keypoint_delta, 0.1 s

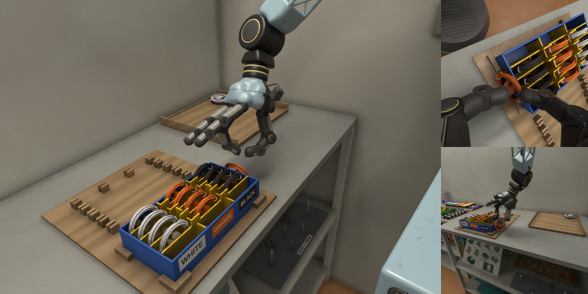R 31 376 632, -21 85 -49, -86 -40 -32, 12, tips 0 -19 158, 30 125 157, 0 17 160, -30 124 157. Base. Camera 1339, -3 49 87, 100 5 0

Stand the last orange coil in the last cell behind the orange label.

R489489488510512525507510511t500500500i500500500m500500500r500500500 B500500500
